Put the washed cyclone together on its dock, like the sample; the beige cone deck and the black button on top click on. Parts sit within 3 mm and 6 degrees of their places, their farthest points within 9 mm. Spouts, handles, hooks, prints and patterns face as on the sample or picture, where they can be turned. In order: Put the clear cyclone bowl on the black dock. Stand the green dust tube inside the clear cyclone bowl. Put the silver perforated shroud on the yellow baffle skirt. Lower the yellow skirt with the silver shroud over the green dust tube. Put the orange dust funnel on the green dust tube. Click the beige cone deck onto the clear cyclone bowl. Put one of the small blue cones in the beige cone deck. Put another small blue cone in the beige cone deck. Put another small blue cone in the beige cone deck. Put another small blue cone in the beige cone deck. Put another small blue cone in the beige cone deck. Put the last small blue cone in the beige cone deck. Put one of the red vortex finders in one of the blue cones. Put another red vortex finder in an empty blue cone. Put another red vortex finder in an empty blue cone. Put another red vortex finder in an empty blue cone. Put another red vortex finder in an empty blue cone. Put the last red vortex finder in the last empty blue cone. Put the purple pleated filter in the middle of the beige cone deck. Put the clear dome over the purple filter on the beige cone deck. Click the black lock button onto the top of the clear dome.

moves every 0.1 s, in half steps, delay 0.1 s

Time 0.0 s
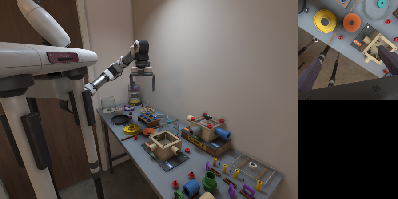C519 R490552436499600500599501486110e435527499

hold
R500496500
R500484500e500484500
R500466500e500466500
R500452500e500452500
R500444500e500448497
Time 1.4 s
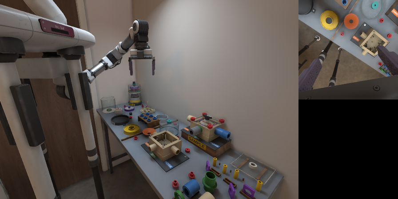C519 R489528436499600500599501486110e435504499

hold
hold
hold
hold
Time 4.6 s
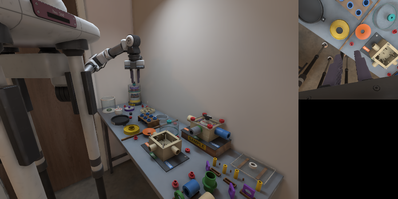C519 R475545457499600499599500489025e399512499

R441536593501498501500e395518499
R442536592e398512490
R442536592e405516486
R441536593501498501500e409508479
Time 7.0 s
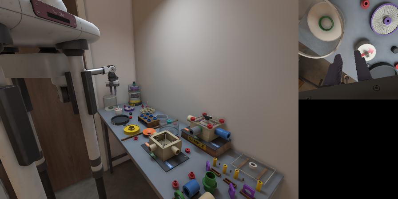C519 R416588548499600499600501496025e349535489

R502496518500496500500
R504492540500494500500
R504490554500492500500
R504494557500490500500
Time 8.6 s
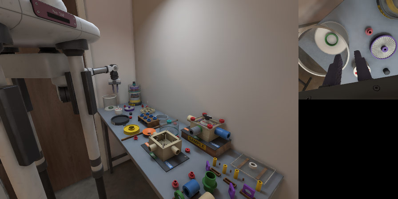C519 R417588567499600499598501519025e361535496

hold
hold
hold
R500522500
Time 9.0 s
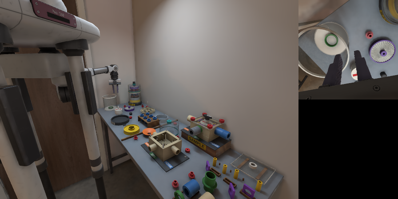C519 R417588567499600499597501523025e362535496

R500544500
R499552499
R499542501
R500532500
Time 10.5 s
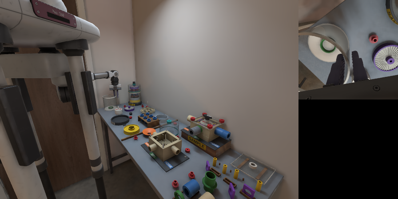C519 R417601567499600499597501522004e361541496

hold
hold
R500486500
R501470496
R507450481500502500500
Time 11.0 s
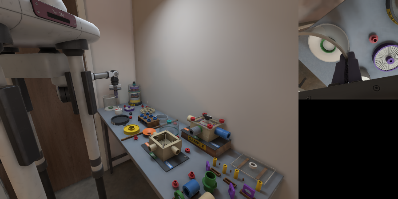C519 R417600567500600499597500522004e361540496

R515436462
R524426443501504501500
R530426429500506503500
R538434414499506501500
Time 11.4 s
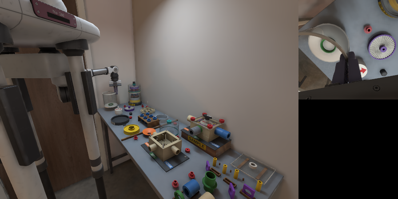C519 R420587559500600500598500520004e357533493

R544444406499506501500
R551458402500506500500
R553472399500506500500
R556488396499506501500
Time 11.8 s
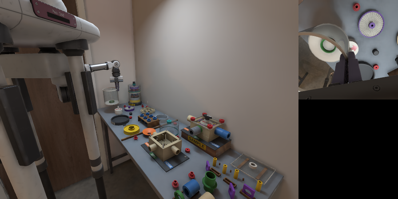C519 R430577540500600500599500516004e354527491

R558500394
R559510396499504501500
R558520397499506499500
R556530399499506499500e526516517
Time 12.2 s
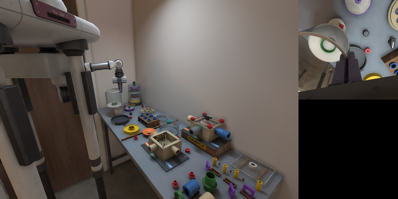C519 R441577518499600500599501513004e356526492

R552538403499506501500e529516519
R548544413499506501500
R540546427499506501500
R527542449
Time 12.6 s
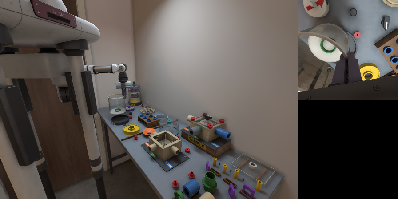C519 R452586500500600500600500509004e362530495

R515536470499504501500
R505520489
hold
R500498500
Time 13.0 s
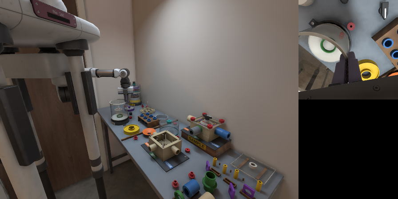C519 R455592494500600499600501507004e364532497

hold
R500500500
R501506499
R501514499501500501500
R499520499
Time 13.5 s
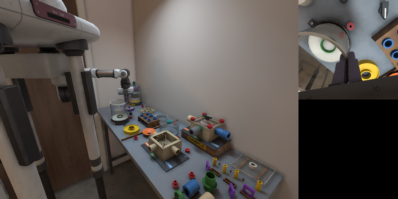C519 R455593494500600500600500507004e364532497

R499522499500500503500
R500520500
R500514500
R499510501
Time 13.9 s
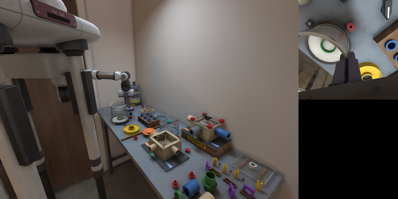C519 R455598494499600499600501507004e365534497

R500506500
R500502500
hold
hold
hold
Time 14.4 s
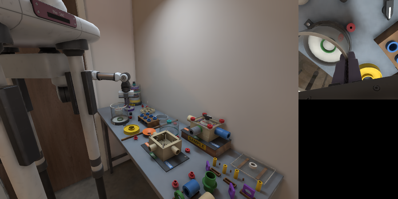C519 R455599494499600500600501507004e365535497

R500500500500500500513
hold
hold
hold
R500498500
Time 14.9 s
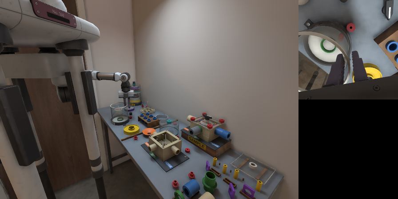C519 R455599494499600500600501507017e365535497

R500486500
R500472500
R500462500
R503458497
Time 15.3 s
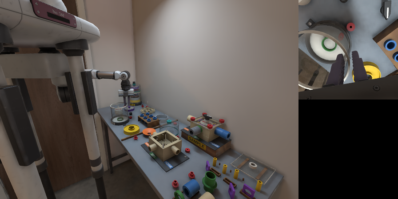C519 R455594494499600500600501507017e365532497

R517456474500502500500
R534458447500504500534
R551464424500504500500
R559472410500506500500
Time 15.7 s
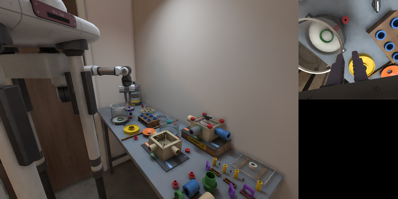C519 R461585485499600500600501505017e372527499

R563482403500506500500
R565488401500508500500
R565492401500508500500
R566496403499508499500
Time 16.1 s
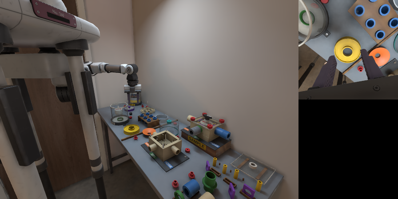C519 R474582465499600501600501500051e392522502

R566500403499506499500
R565502401497506500500
R565504401499506501500
R565506401500508500500
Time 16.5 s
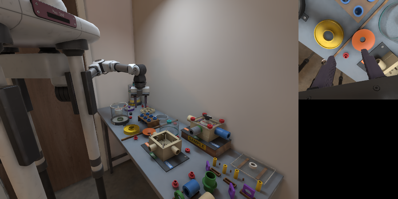C519 R487583445498600500600502495051e417519499

R566508403500508497500
R566508403499506499500
R565508404499506499500
R566510403499506499500
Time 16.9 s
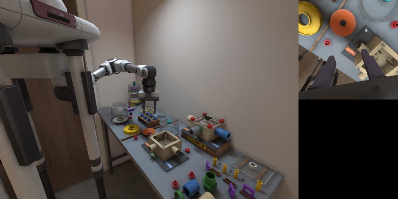C519 R501584425498600500600502491051e440519491

R566512403500506500500
R566512403500506500500
R568514404499508499500
R568516404499508499500
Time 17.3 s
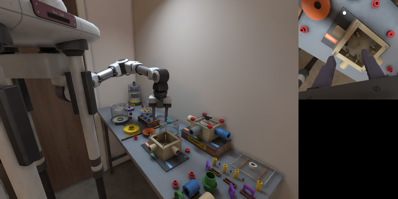C519 R515587405498600500599502486051e461521476

R566518406500506497500
R566518403500506497500
R565520404499508499500
R566522406500508500500
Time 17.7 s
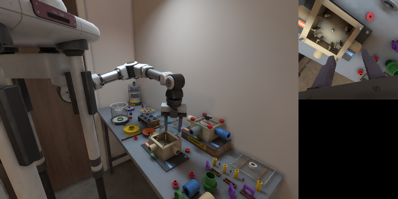C519 R528591385498600501598502481051e476525457

R566526406500506500500
R566530406499506499500
R565532407499508499500
R563534408500508497500
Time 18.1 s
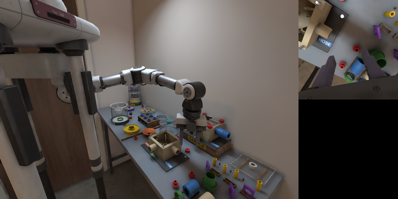C519 R542597365498600501597502476051e486531435

R562536413500508497500
R555538423500506497500
R541536443499506499500
R528530466
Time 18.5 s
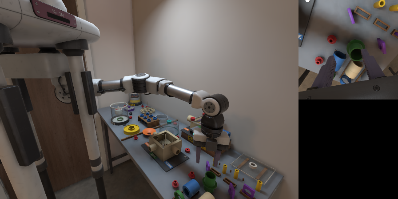C519 R552604349499600501596502471051e489538412

R515518487
hold
hold
hold
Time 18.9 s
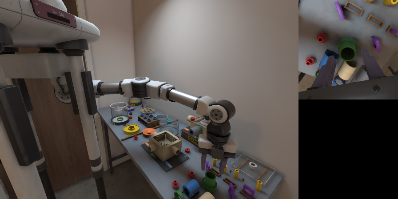C519 R554607347499600501596501471051e489540409

hold
R497510497
R494520494
R496522496
R499516499500502500500
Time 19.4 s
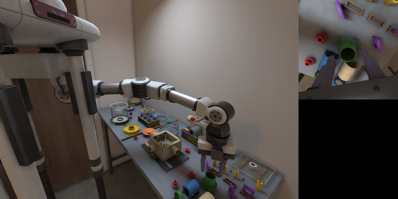C519 R553609346499600501596501471051e489541409

R500520500
R500526500
R500524500
R500516500
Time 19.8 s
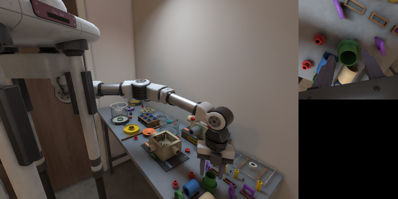C519 R553614347499600501595501470051e489544409

R500510500
R500506500
R500504500
hold
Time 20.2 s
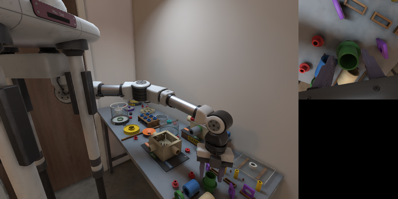C519 R553616347499600501595501470051e489544409

R500500500500500500481
hold
hold
hold
hold
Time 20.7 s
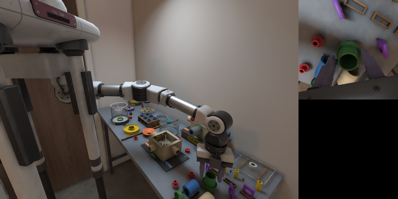C519 R553616346499600501595501470037e489544409

hold
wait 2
R500486500
R499472501
R490456513
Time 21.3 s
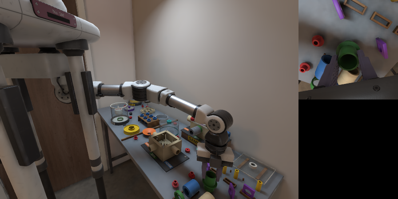C519 R553613347499600501595501470036e489543409

R481448526
R470442543
R458440554
R447442569
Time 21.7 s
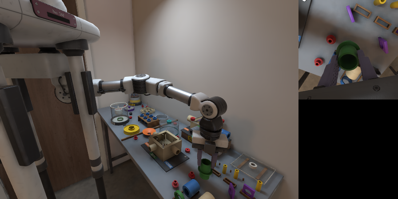C519 R548602354500600500595500470036e489535422

R438446579
R434452586
R432456587
R431460589
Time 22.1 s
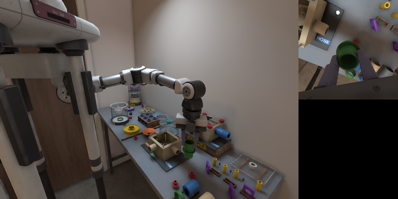C519 R535591371500600500595500470036e482527445

R429464590
R428468592
R429470593
R429472593
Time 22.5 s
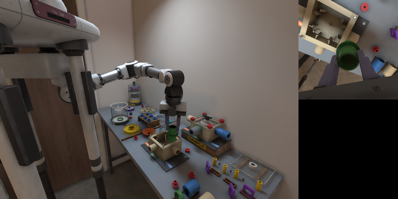C519 R520584389500600500595500470036e470521465

R429472593
R429474593
R429476593
R429478593
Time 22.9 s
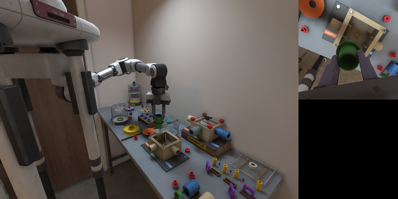C519 R506579408500600500595500470036e453518482

R429480593
R428482595
R428484595
R428488595
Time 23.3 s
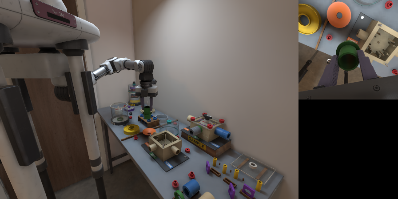C519 R491575428499600500595500470036e430517495

R428490595
R428490595
R427490593
R427492593
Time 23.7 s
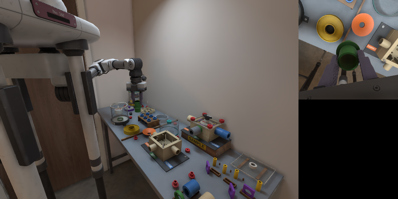C519 R476573447499600499595500470036e404521502

R427494593
R427494593501498501500
R427494593
R427496593e382498469
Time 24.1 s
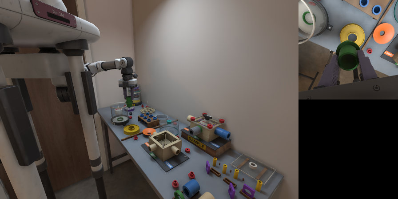C519 R461572466499600499596500471036e379527501

R427500593e386496462
R428504592e402512463
R429510590e410510461
R438524579e426494459
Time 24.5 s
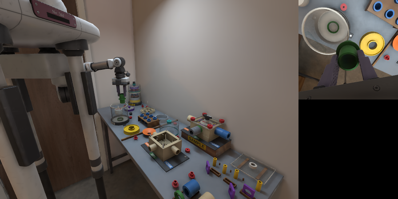C519 R446572485500600499596500471036e357528493

R450538563e443502467
R472552537
R492562514
R500572500
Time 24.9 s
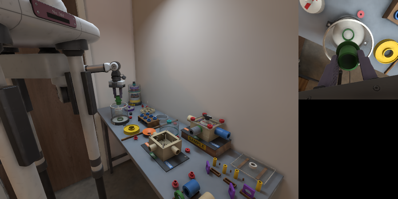C519 R439582494499600499596500471036e349531489

R501578499
R501580499
R501576499
R501564499
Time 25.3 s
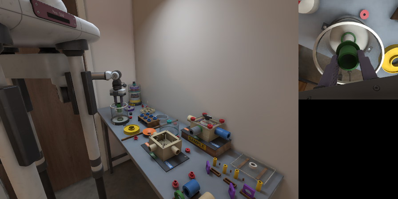C519 R439599493499600499596501471036e349539489

R500546500
R500524500
hold
hold
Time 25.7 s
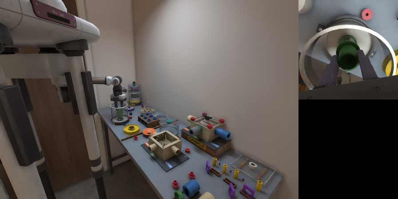C519 R439605493499600499596501471036e349542490

R500500500
R500502500
R499514501
R499526501
R500530500
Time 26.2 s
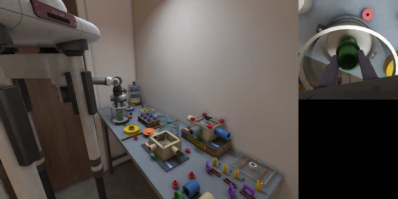C519 R439608493499600499596501471036e349543490

R500526500
R500520500
R500512500
hold
